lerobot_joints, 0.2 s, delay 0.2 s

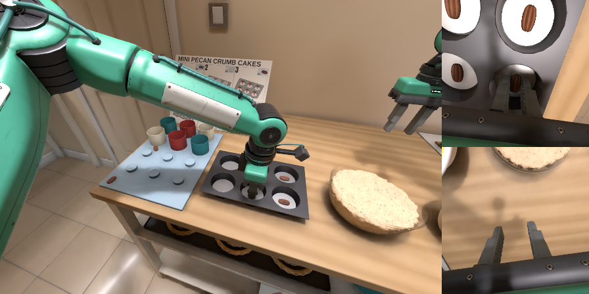R joints 133 70 -112 96 -74 106 -135, 521 -483 1013, 0 0 -100, 32 95 0, 36. L joints 122 2 -112 103 120 -66 159, 442 -99 866, -1 1 -100, -95 33 1, 16. Torso joints 452. Base. Head -1 38. Camera 141 -5 1256, 79 -2 -62, -2 -100 0
{"right_j1.pos": 132.8, "right_j2.pos": 69.6, "right_j3.pos": -112.2, "right_j4.pos": 96.1, "right_j5.pos": -74.0, "right_j6.pos": 106.4, "right_j7.pos": -135.2, "right_grip.pos": 33, "left_j1.pos": 122.3, "left_j2.pos": 1.6, "left_j3.pos": -111.8, "left_j4.pos": 103.0, "left_j5.pos": 119.9, "left_j6.pos": -65.8, "left_j7.pos": 159.4, "left_grip.pos": 14, "t1.pos": 452.3, "forward.pos": 0.0, "left.pos": 0.0, "turn_left.pos": 0.0, "pan.pos": -1.2, "tilt.pos": 37.9}

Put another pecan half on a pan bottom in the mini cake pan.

{"right_j1.pos": 132.9, "right_j2.pos": 69.6, "right_j3.pos": -112.2, "right_j4.pos": 96.2, "right_j5.pos": -74.0, "right_j6.pos": 106.4, "right_j7.pos": -135.2, "right_grip.pos": 33, "left_j1.pos": 122.0, "left_j2.pos": 1.3, "left_j3.pos": -112.4, "left_j4.pos": 103.4, "left_j5.pos": 119.0, "left_j6.pos": -65.0, "left_j7.pos": 160.1, "left_grip.pos": 28, "t1.pos": 452.3, "forward.pos": 0.0, "left.pos": 0.0, "turn_left.pos": 0.0, "pan.pos": -1.3, "tilt.pos": 37.9}
